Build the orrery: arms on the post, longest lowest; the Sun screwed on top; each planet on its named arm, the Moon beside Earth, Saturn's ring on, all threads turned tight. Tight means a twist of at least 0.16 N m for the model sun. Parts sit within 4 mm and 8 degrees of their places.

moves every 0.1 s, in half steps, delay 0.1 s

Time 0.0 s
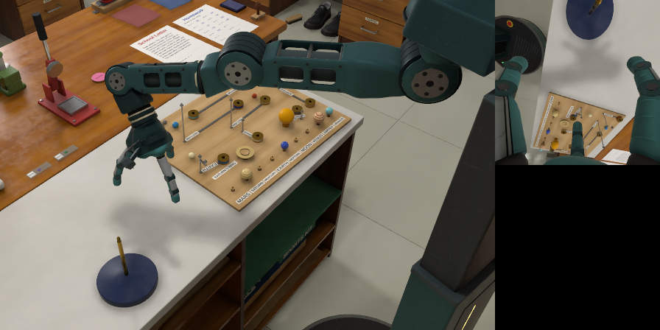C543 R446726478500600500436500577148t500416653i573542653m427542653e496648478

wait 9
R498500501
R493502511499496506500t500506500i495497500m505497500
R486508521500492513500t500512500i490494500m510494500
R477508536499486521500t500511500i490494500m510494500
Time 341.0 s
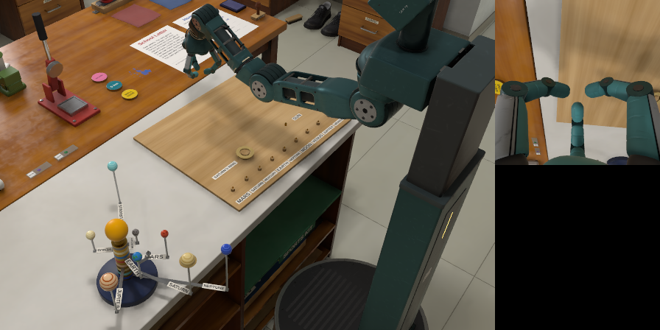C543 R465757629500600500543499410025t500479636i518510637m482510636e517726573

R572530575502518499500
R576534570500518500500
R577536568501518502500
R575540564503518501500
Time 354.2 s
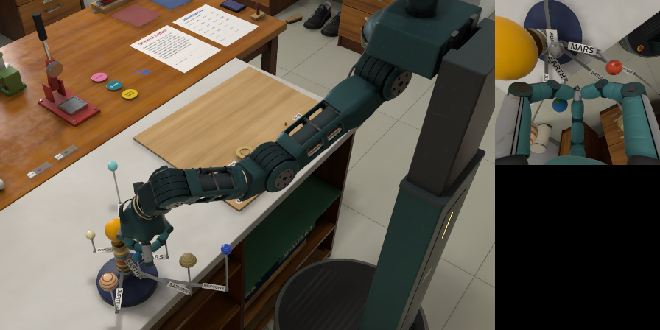C543 R445749440500600500595500470013t500485636i513508636m487507636e513712471

Rt500497500
Rm498501500
hold
Rt500499501m499501500
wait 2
R500482500
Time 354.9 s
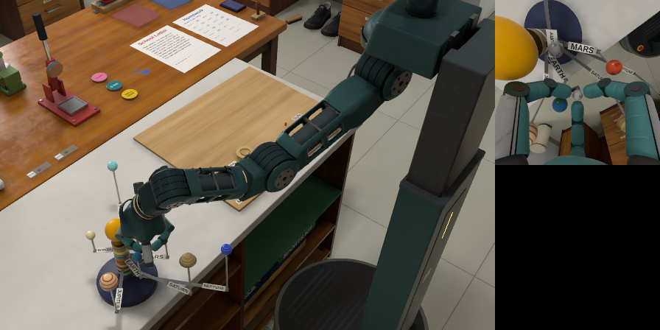C543 R445749440500600500595500470020t500481637i516509637m484509636e513712471

R500460500
R501440502
R503432501
R500436500
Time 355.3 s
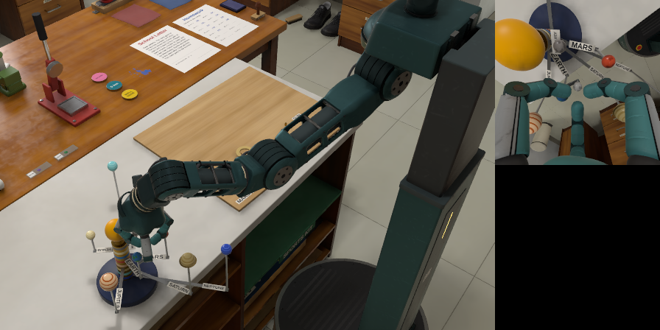C543 R445742440500600500595500470021t500481637i516509637m484509636e512708470

R500450500
R500472500
R500490500
hold
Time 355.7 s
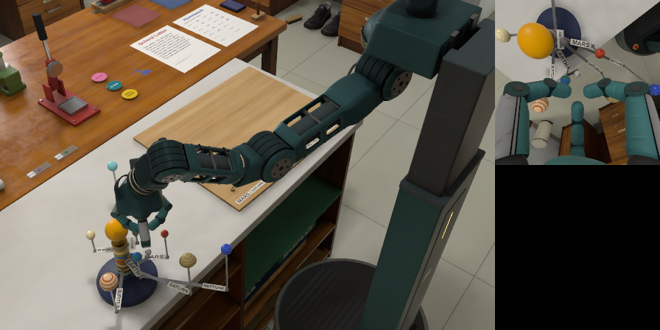C543 R445731440500600500595500470021t500481637i516509637m484509636e510702469

hold
Ri501501500
Rt500492506i507504506m493504506
Rt500475515i524514516m476514516
Rt500454517i540523517m460523517
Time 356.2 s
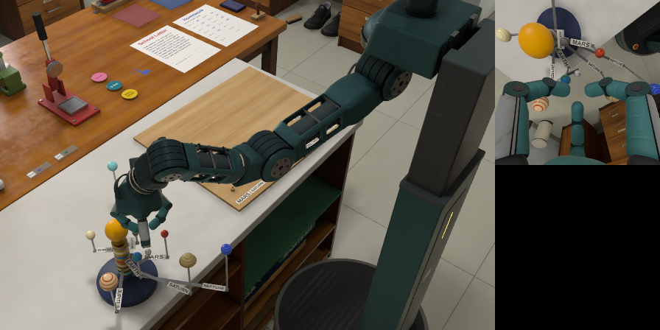C543 R445731440500600500595500470030t500477641i520511640m480512640e510702469

Rt500447509i547527509m453527509
Rt500464501i532519501m468518501
Rt500479497i519511497m481511497
hold
